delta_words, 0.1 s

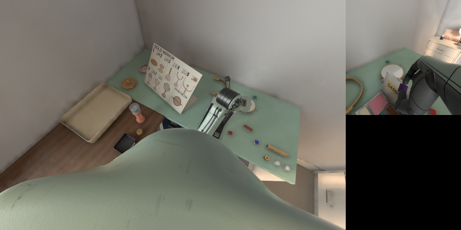R 358 570 389, 6 88 47, 99 0 -13, 9, tips 23 36 129, 24 74 131, 8 54 76, -13 51 67. Base. Camera 719, 0 88 48, 100 0 0

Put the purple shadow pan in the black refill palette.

R left 23 down 13 near 43 tipnear 2 cw 8 tipleft 1 close 9t500506498i501495497m500499501r500500500 B500500500
